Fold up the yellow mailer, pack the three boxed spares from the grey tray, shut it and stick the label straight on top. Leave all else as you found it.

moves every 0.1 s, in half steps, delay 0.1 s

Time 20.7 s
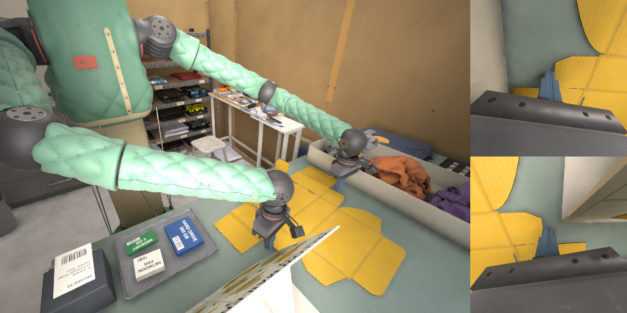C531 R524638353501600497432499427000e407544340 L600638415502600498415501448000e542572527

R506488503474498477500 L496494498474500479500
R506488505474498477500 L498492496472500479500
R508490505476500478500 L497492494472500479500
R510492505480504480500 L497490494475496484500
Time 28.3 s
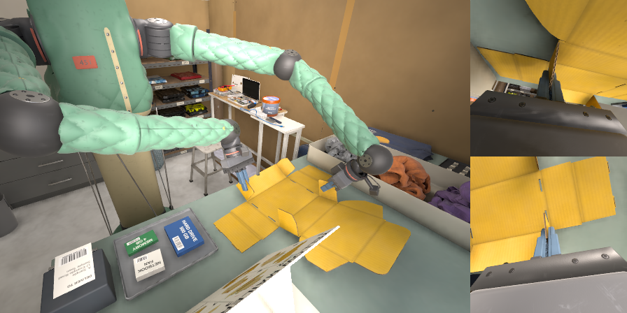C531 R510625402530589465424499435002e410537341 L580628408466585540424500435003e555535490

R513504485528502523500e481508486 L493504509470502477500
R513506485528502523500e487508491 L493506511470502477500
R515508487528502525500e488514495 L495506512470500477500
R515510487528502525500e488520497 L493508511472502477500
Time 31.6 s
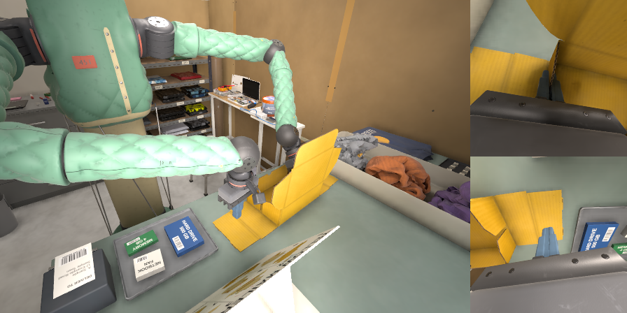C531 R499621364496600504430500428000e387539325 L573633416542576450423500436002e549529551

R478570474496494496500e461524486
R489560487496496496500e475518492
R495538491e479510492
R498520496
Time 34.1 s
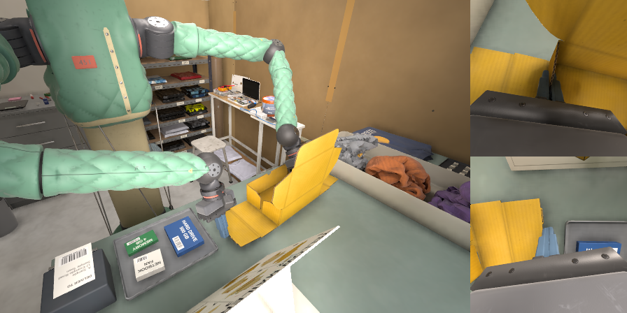C531 R492634359523593471431495427000e377542320 L573633416541576450423500436002e549529551

R506494503495512487500e485498492
R506490505503522488500
R508484503507526489500
R508482501507522491500
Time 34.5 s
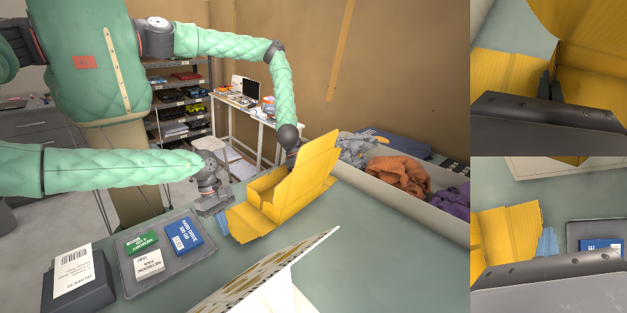C531 R492632360528589465425498434000e376543320 L573633416541576450423500436002e549529551

R512474503502506498500
R516468506498492504500 L504514498498500498500
R519462510496490504500e505462492
R521458514498494502500e507464495
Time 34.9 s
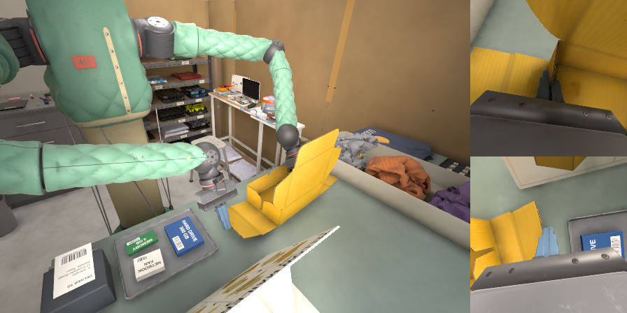C531 R494625360528589465421501439000e377542320 L573633416542576451424500435002e549529551

R526454519e508468497
R530450521500500500516e512470499
R532450523e516470502
R532450523500500500540
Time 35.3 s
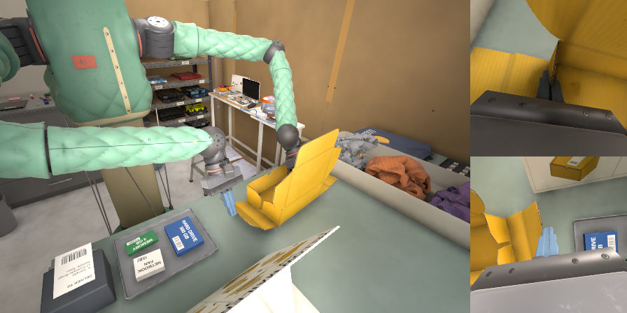C531 R498615364529589465423500437000e382536321 L573633416542576450424500436002e549529551

R532458521
R532466521500500500527
R534472523
R536478526500500500527e523480510
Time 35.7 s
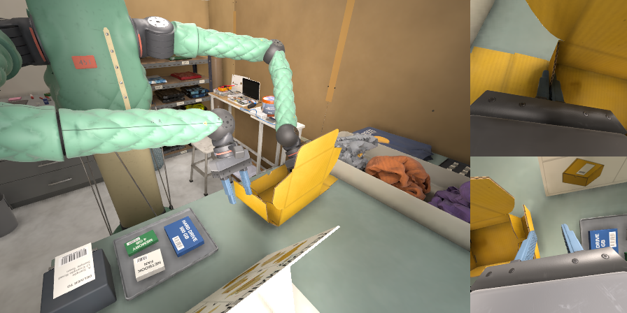C531 R504604369529589465423500437061e388531323 L573633416542576451424500436002e549529551

R535486530
R533494531
R520502522
hold
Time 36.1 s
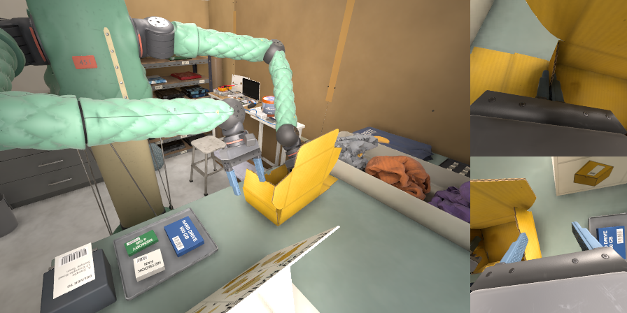C531 R511600376529589465423500437088e395530328 L573633416541576450423500436002e549529551

hold
hold
hold
R527508517
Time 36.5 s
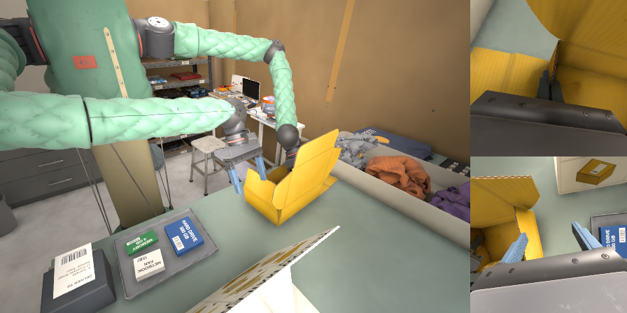C531 R512600376529589465423500437088e396530328 L573633416541576450423500436002e549529551

R547516535e532504523
R550524539
R543530530
R534536523
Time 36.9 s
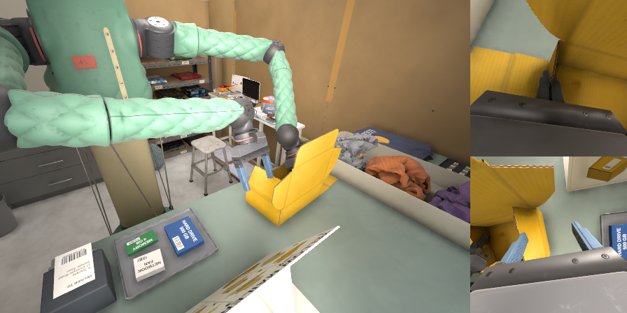C531 R519602382529589465423500437088e403532333 L573633416541576450423500436002e549529551

R528542519
R523550516e509522513
R519558512e507518511
R510560505
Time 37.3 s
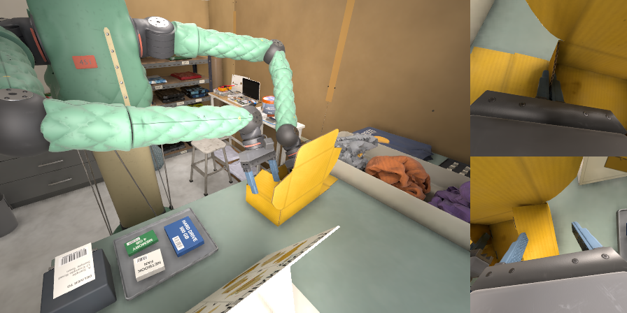C531 R525610387529589465423500437088e408537339 L573633416542576450423500436002e549529551

R504558500500500500494
R500556498
R500552498500498502472
R500552498e492516499
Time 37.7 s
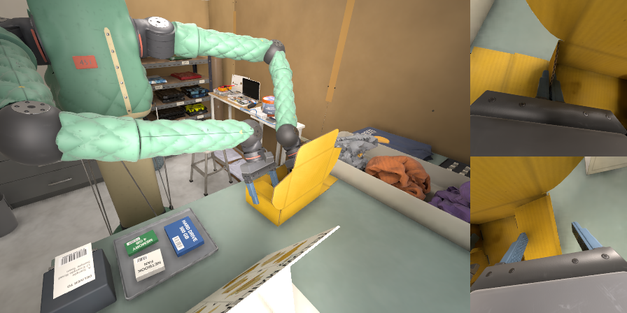C531 R525622387529589465422500437083e409543342 L573633416542576450423500436002e549529551

R500550496500500502476e490514497
R502546498e492516499
R500538498500500500475e490512495
R497522492e487504489
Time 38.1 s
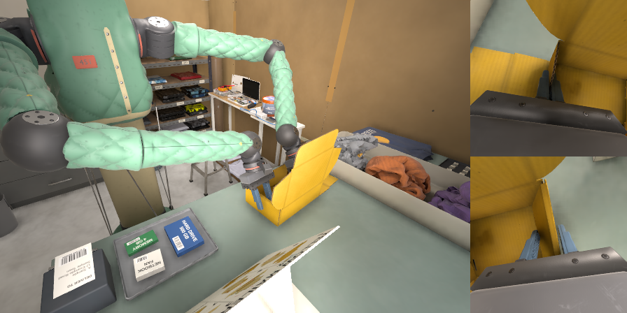C531 R525631387529589465423500436038e409548344 L573633416541576450423500436002e549529551

R491516489500500502490
R489516487498500504490
R491516489495500506490
R495518491495500506491
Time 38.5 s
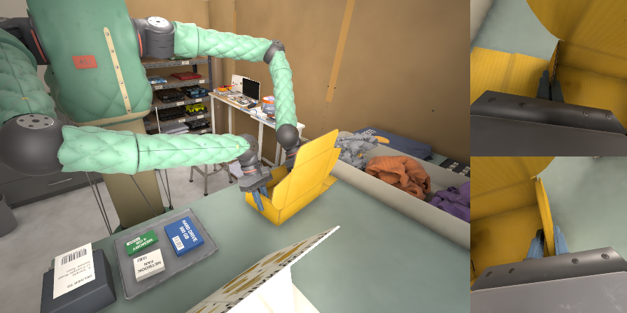C531 R524632386531589466423503436019e407549342 L572633416541576450423500436002e549529551

R497518494497500506492
R499518494497502506493
R502516496500500504495
R502516498500500502495
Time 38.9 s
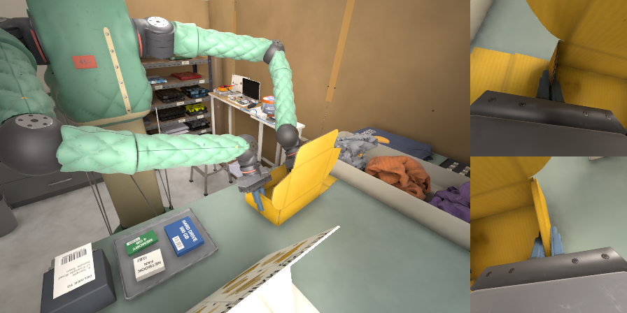C531 R523632386530589464423500437009e407549342 L572633416541576450423500436002e549529551

hold
hold
R504524498500500502508
R504532498
R504542498
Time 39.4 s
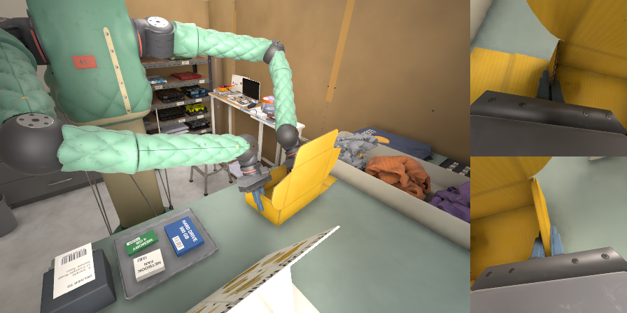C531 R523632386529589464423500437009e408549342 L572633416541576450423500436002e549529551

R506544499
R504542498
R504544498e492510497
R506542497
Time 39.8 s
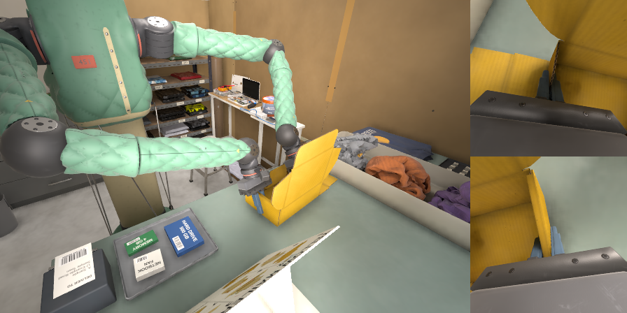C531 R523636386528590466423499436010e408551343 L572633416541576450423500436002e549529551

R506540497
hold
hold
L504506498500500500500
hold
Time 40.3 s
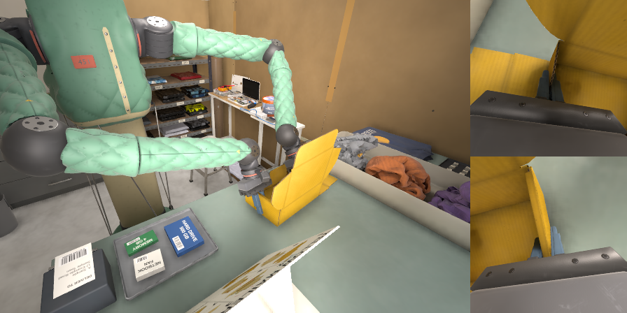C531 R523636386527590467423499437010e408551344 L572633416541576450423500436002e549530551

hold
hold
L504504500500500500500
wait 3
R506516497494500495508 L504506498500500500514
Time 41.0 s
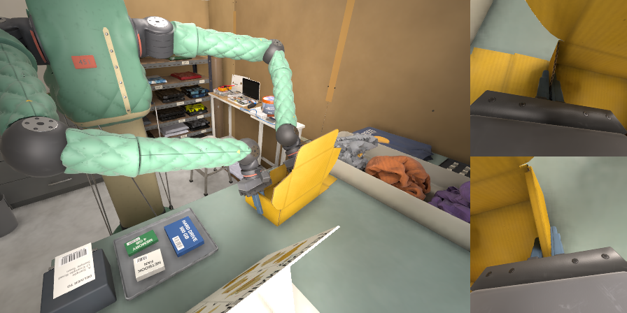C531 R523636386527591467423500436009e408551343 L572632416541577451423500436002e549529551

R504496496 L502502500498500500517
R504492496 L493486513496498498500
L481466528498498498510
L474448540
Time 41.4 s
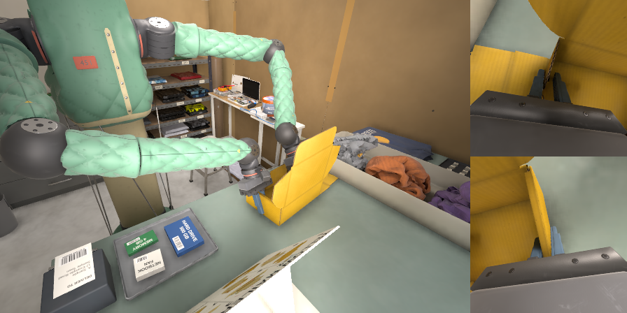C531 R524635386528589466423500436010e407551343 L571630418542576450424500436023e548529553

R498500498 L474444538
R489502487 L483442534
R478506474e469488469 L497448530502500502492
R473508467e463486464 L526480527513504509500
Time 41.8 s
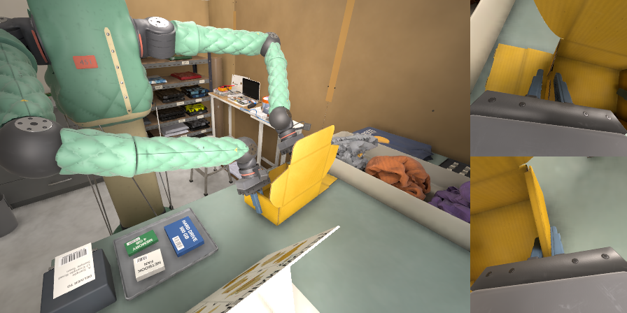C531 R521634384529589465423499436010e406550341 L566616426542576450424500436023e545522564

R471506465e457488462 L552514521524506518492
R473506467e459492466 L563530516530506523500
R471506467e459490466 L563534518532508523493
R471504467 L555536517532508523500
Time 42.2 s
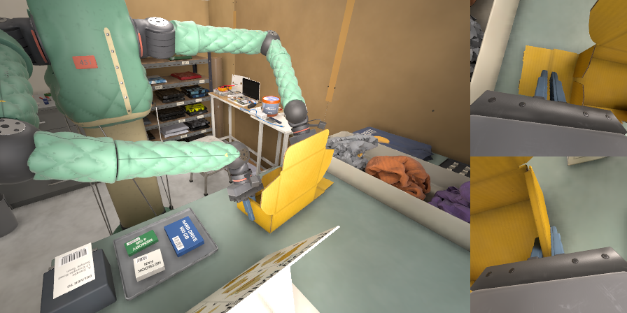C531 R514635377529589465423500436009e399548335 L576618431530588463421502439000e544520565

R473504469 L546542519532508523500
R484510480 L537550516530508523500
R497514494 L529556513530508523500
R502514500 L523558510528506521500
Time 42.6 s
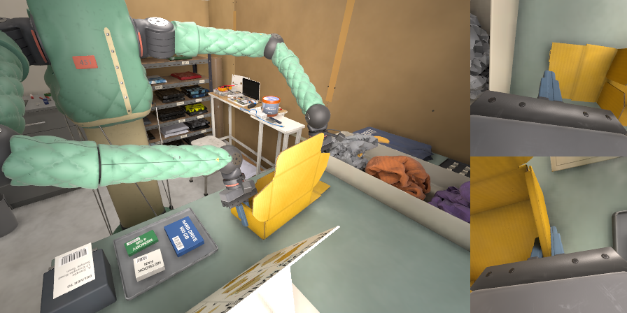C531 R509635372529589465423500436010e393548331 L585626434512598483417501444000e548523556

L517554508525506516500e518514443
L510542505519504512500e512506459
L506524503511502507500e506506476
L504514502
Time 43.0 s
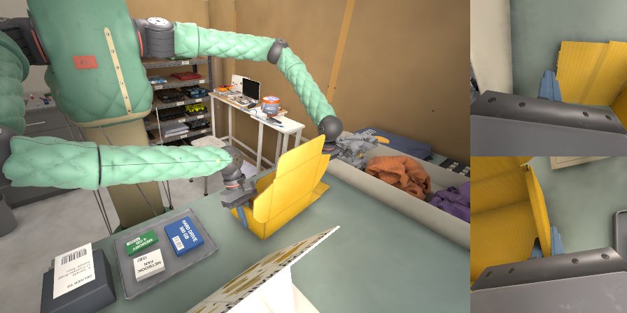C531 R509636372528590466423500436009e393548331 L588635436501600499415500447000e552527544

L504508502
hold
hold
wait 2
L502506500
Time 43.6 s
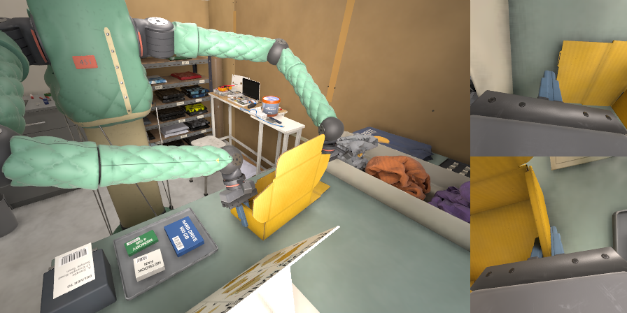C531 R509636372528590466423500436009e393548331 L588636436500600500415500448000e552528542

hold
L504506500
hold
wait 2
R506512497500500502500 L504516496
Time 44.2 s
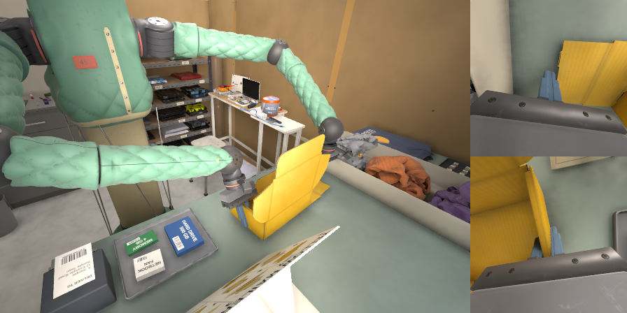C531 R509636372528590466423500436009e393548331 L588636436500600500415500448000e552528542

R509514495504500504500 L505524494
R509514495504500502500 L499520492
R506510497 L495510489
L493508489
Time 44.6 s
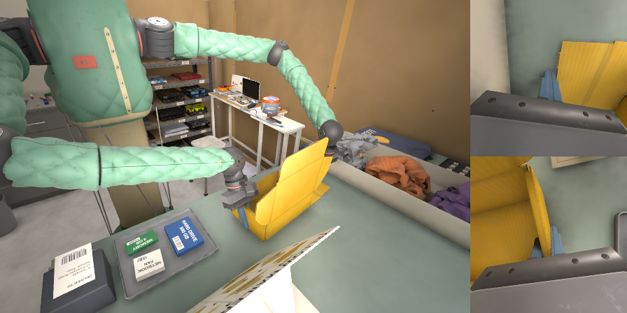C531 R510636371526591469423500436010e393549331 L588638435500600500415500447000e552529541

L495506491
L497502494
L498498496494500497500
L498492496485500489500
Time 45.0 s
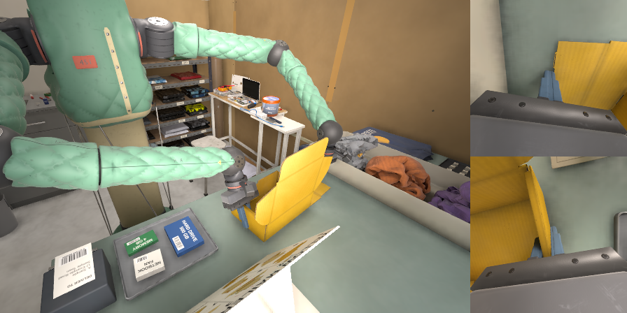C531 R510636371526591469423500436010e393549331 L587638434501600500415501448000e552529540

L498490496476500482500
L498492496475502484500
L498496496481502486500
L500498496483500488500
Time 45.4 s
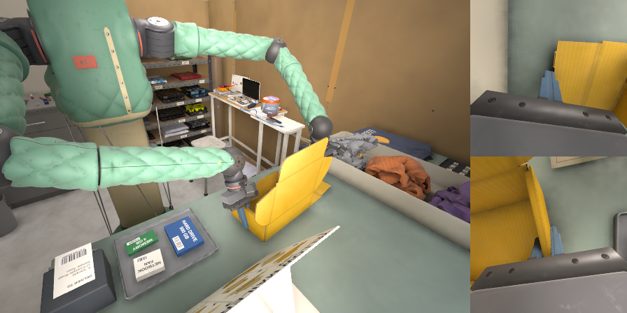C531 R510636371526591469423500436010e393548331 L586636434513598485415503448000e550527548

L500498496483500488500
L500496496483500488500
L500496496483502488500
L500498496483502488500
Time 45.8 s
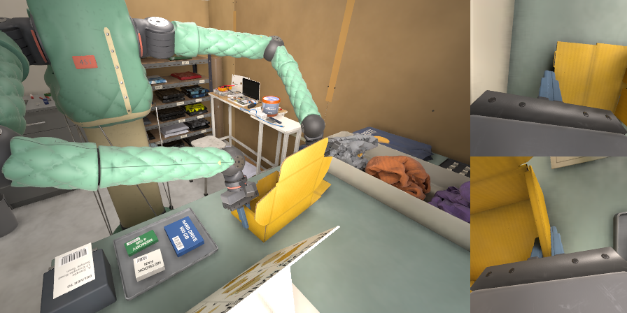C531 R510636371526591469423500436010e393549331 L586634434522594474416505447000e548525554

L498496496483498490500
L498492496486488499500
L496490496487478505500
L497488494489474509500
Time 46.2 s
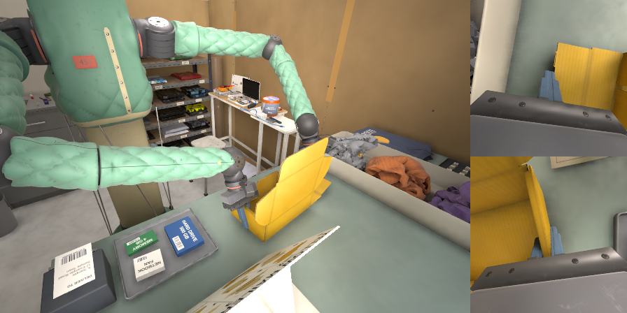C531 R510636371526591469423500436010e393549331 L586632433529590466419504441000e547524558

L499484494491478509500
L499476492498494504500
L495468489502508498500
L489462487502510498500
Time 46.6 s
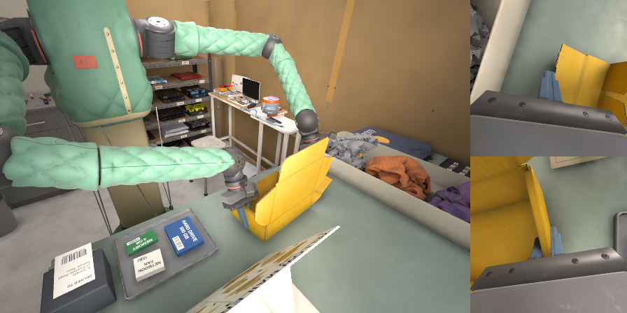C531 R510636371526591469423500436010e393549331 L585627432529589465425499434000e546523560

L486458483
L480454478500502500500
L476452476500502500516
L476452476500500500500
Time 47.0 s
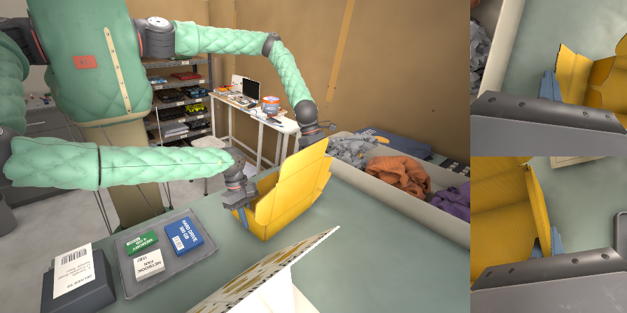C531 R510636371526591469423500436010e393549331 L581616429529589465423500436000e546521561

L476452476500500500540
L476458476
L476466478500500502537
L472472473
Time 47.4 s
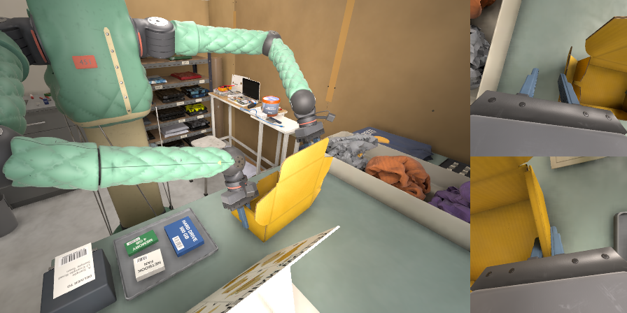C531 R510636371526592469423500436009e393549331 L575605424529589465423500436050e546520561

L470482473500500500527e507492487
L466488473
L468494477
L479502486
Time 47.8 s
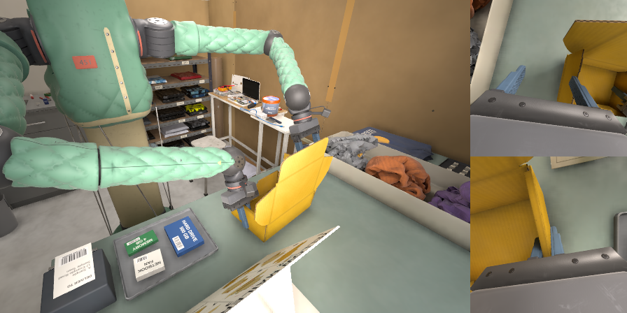C531 R510636371526592469423500436009e393549331 L567600418529589465423500436088e547519558

hold
hold
hold
L484510480
L463516462
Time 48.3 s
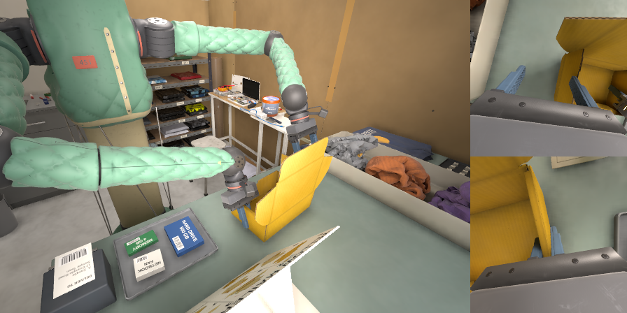C531 R510636371526592469423500436010e393549331 L565600417529589465423500436088e548520557

L460524460
L467530467
L472536473
L474542477
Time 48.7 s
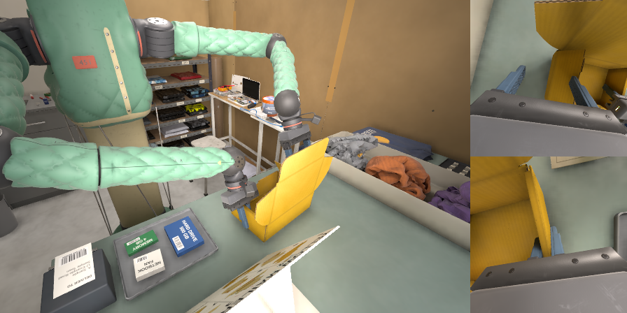C531 R510636371526591469423500436010e393549331 L557604410529589465423500436088e550523549

L480550482
L485558487
L495558493
L502556500500500500494
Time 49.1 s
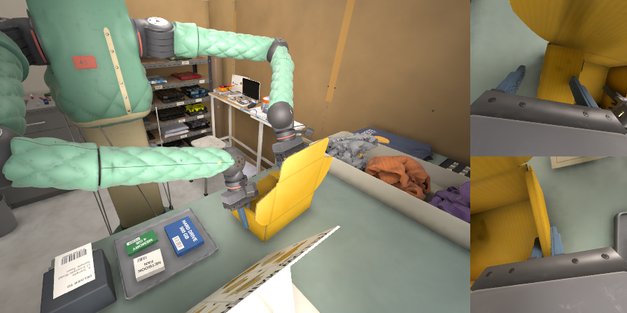C531 R510636371526591469423500436009e393549331 L552614406529589465423500436088e552528543

L506556503
L506554503502502500473e504508484
L504554500
L506550501500500500477
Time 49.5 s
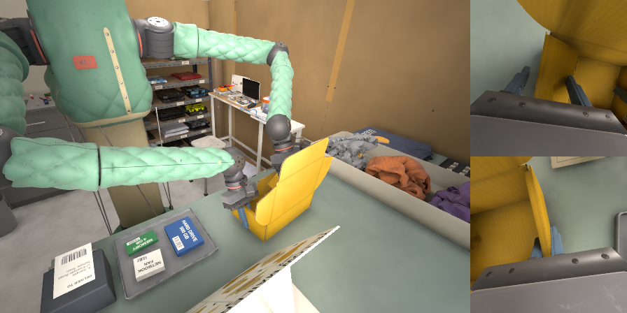C531 R510636371526592469423500436010e393549331 L552624406529589465423500437061e552531541

L504544500
L506538503502500500475
L509524507
L513516511502500500490
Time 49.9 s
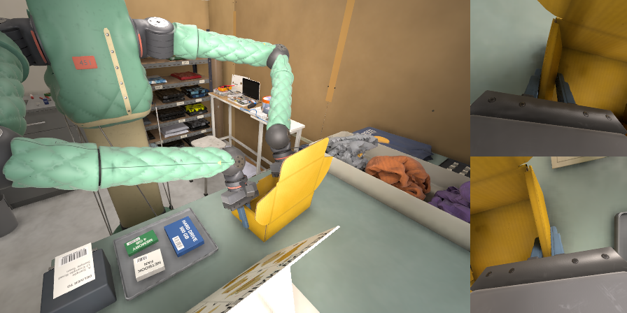C531 R510636371526591469423500436010e393549331 L553632406529589465423500436027e552534539

L515516511502500498490
L513518509504500496490
L511518509506500497490
L511518507506500497490
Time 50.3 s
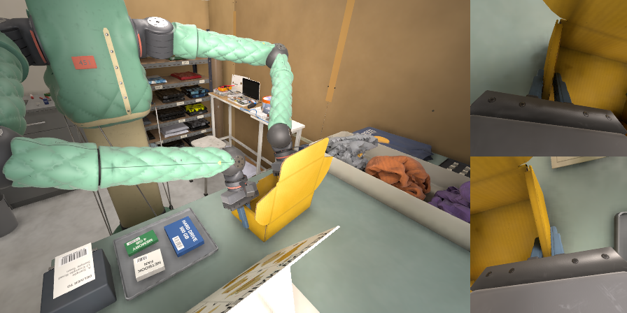C531 R510636371526592469423500436009e394549331 L554632407527589463423497437020e552533541

L510518505507500495492
L508518505504500496493
L506518503504500498495
L504518502502500500495
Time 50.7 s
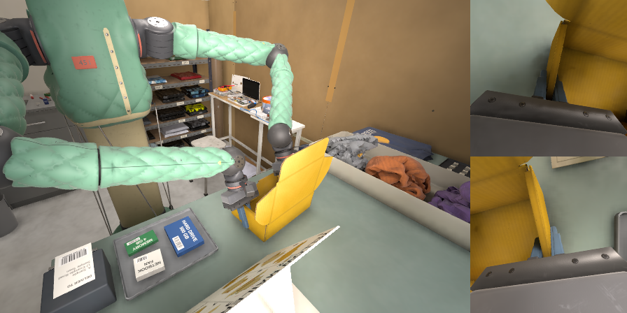C531 R510636371526592469423500436010e394549331 L555632408529589464423499436009e552533541

hold
hold
L502524500502500500508
L500534500
L500544500
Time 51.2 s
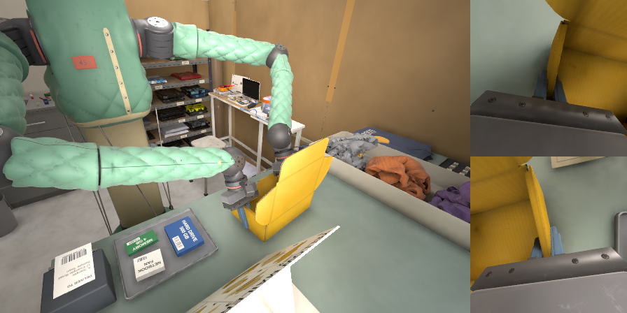C531 R510636371526592469423500436009e394549331 L555632408530589465423500436009e552533540

L500554500
L502562500
L502566500
L504550496
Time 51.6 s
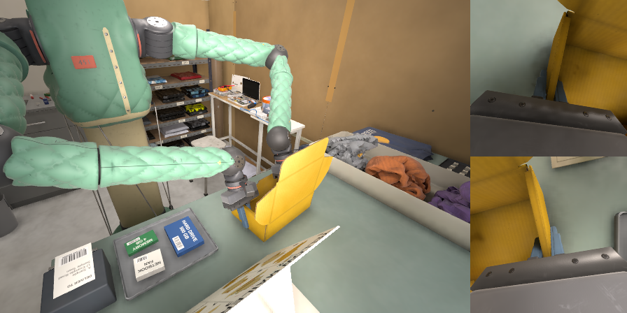C531 R510636371526592469423500436010e394549332 L554636408529590466423500436010e552535539

L504542496
hold
hold
R504506498500500500500
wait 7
R504504498500500500511 L507522495494500497511
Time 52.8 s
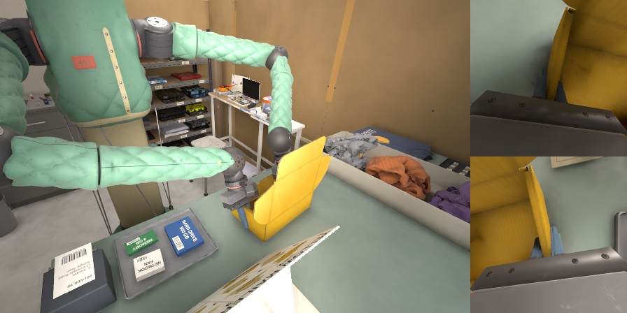C531 R510636371526592469423500436009e394549332 L554636408528590468423500436010e552535538

R502498500500500500512 L506504497494504497512
R495468508502502504500 L502478502494516495500
R488432517507502507510e484458476 L493456509494530497500
R484410523511504507500e481446472 L486438517496538500500
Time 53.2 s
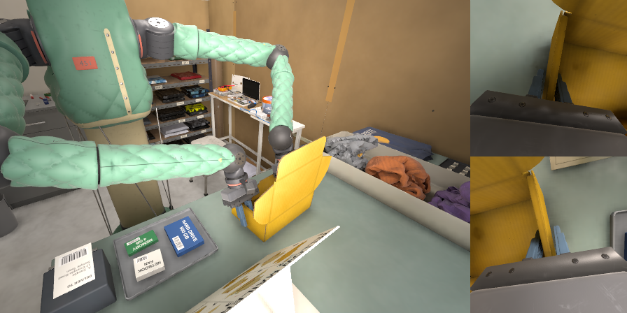C531 R509632372524593470422500437023e393548331 L554633408525590464418500443022e552534540

R476416522513504509513 L486438519498538500500
R457440508513504511500 L492442515498538500500
R436476492515504511516 L501450512500538502504
R420500478515504511500e418496454 L512450505500538502500
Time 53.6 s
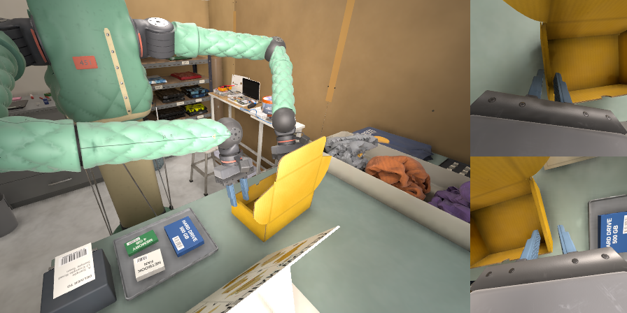C531 R501615376517596478421500439046e390539326 L551619412514589457405500468022e549526551

R412514473513504511515e412500455 L522452502500538504505
R410520473513504511500e410504459 L534454501500538502500
R410520475513504509516e405502461 L542456504500538502500
R412522473513504509500 L542456502500538502500
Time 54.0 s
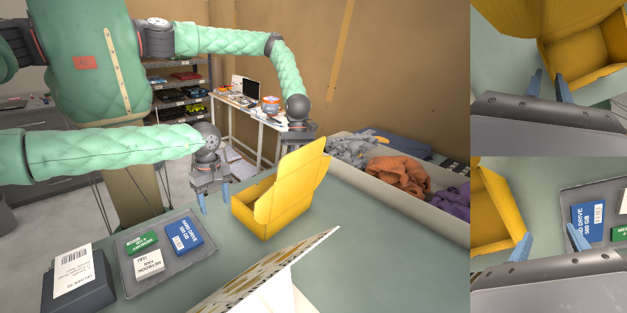C531 R482617370509599488419501441077e374540318 L556608413500589455400498496027e548521556

R415528470513504511516 L544456500500538502500
R423540464513504511500 L544458498500538502500
R435550462513504511500 L546458498502540502504
R462536472e447508489 L546456498502540500500
